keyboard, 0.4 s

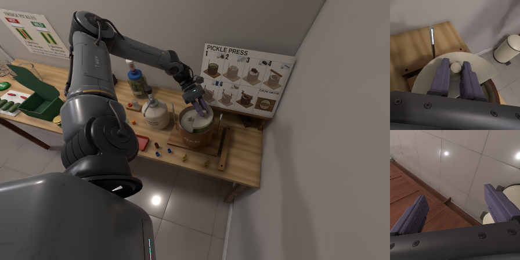R -145 953 -278, -64 77 -7, 76 64 11, 94. L 43 589 480, 52 58 -63, -77 0 -63, 21. Base. Head 75 57. Camera 1611, 0 84 54, 100 0 0

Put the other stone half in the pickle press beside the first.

L> f21 w2 x21
